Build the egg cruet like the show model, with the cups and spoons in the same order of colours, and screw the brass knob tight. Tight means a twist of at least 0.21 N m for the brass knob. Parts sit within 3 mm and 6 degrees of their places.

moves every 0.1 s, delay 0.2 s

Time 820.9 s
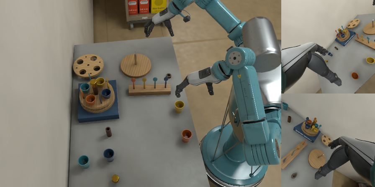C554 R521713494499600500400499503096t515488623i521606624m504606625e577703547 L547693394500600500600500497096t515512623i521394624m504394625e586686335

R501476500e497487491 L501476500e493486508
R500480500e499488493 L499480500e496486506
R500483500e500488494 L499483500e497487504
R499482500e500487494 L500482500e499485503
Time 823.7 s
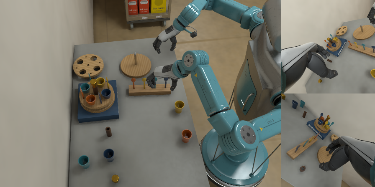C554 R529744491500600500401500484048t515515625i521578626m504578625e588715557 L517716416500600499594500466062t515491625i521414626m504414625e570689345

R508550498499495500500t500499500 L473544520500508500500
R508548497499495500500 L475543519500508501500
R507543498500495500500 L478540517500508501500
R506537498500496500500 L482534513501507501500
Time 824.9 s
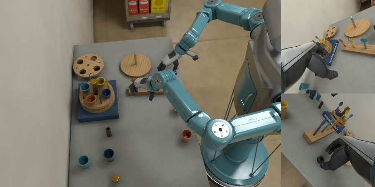C554 R535778489500600500404500472044t515517624i521576626m504576625e597730559 L500747430499600500585500448063t515492625i521414626m504414625e563707357

R500512500
R500518500
R500519500
R500514500
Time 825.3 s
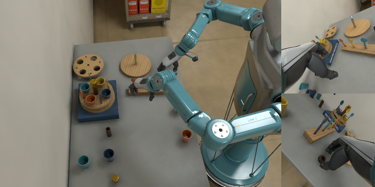C554 R535782490500600500404500472044t515517624i521576626m504576625e597732559 L500747430499600500585500448063t515492625i521414626m504414625e563707357

hold
Ri500501500
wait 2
R501505500
R501506500
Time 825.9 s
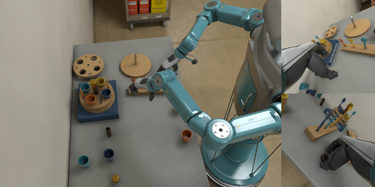C554 R535785489500600500404500472044t514517624i521576625m504576625e598734559 L500747430499600500585500448063t515492625i521414626m504414625e563707357

R502506500i500502500
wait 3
Rt501505500i500495500m500495500
Rt501511500i500489500m500489500
Rt501512500i500488500m500488500
Rt501512500i500492500m500495500
Rt501506500i500495500m500496500
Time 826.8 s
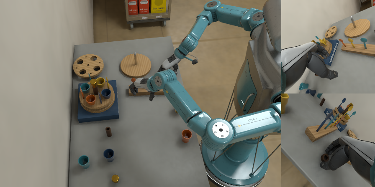C554 R535785489500600500404500471033t514520625i521568626m504567625e598734559 L500747430499600500585501448063t515492625i521414626m504414625e563707357

Rt501508499
Rt501509499
Rt501510499
Rt501505499i500499500
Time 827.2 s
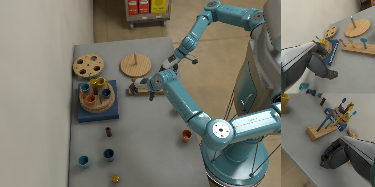C554 R535785489500600500404500471027t514522625i521563626m504563625e597734558 L500747429499600500585501448063t515492625i521414626m504414625e563707357

Rt502510498i500496499m500498499
Rt502515497i500493498m500497499
Rt502518496i500491497m500496498
R500502501t502515496
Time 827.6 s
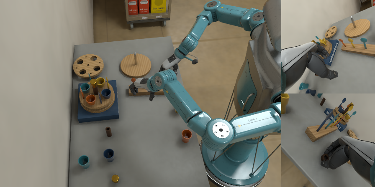C554 R535785489500600500404500471022t514525624i521562625m504561625e597734558 L500747429499600500585500448063t515492625i521414626m504414625e563707357

R499494501
R495482502t502513497i499491498m500498500e496489502
R490471504i499490497
R482468507
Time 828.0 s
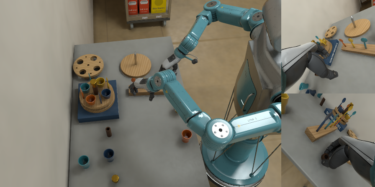C554 R534782490500600500404500472019t514527624i521563625m504561624e597732559 L500747430499600500585500448063t515492625i521414626m504414625e563707357

R473468511
R465469514
R461471516
R459474517
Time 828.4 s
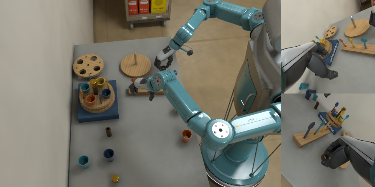C554 R524769494500600500404500472019t514527624i521562625m504560625e593726558 L500747430499600500585500448063t515492625i521414626m504414625e563707357

R459477517t502511498i500491497
R458479517
R458481517
R461485516i499493498e482488483
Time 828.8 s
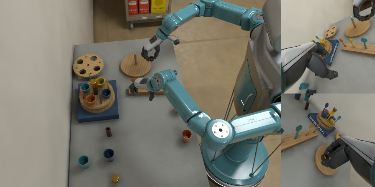C554 R507759501500600500404500471020t514527624i522562625m504560625e586722553 L500747430499600500585500448063t515492625i521414626m504414625e563707357

R466489514t501510498
R473495511t501509498i499494498
R481503508t501508498m500499499
R488506505t501507498i500494498
